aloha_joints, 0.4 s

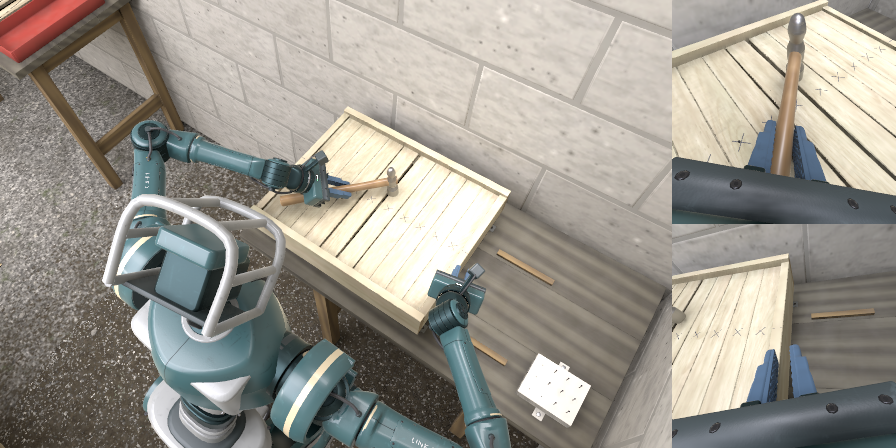R joints 93 85 -100 132 -135 44 56, 478 -289 179, 79 19 -59, 21 -98 -3, 16. L joints 95 49 -103 118 -129 39 39, 518 77 163, 60 -50 -63, -72 -68 -15, 21. Torso joints 257. Base. Camera -81 -406 1287, 38 34 -86, 60 -80 -5
[1.655, 0.850, -1.802, 2.056, -2.250, 0.677, 0.682, 0.19, 1.618, 1.476, -1.739, 2.304, -2.359, 0.766, 0.977, 0.14, 0.257, 0.000, 0.000, 0.000]

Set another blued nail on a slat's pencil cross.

[1.659, 0.841, -1.811, 2.045, -2.223, 0.681, 0.656, 0.32, 1.555, 1.699, -1.723, 2.235, -2.266, 0.688, 0.830, 0.14, 0.257, 0.000, 0.000, 0.000]
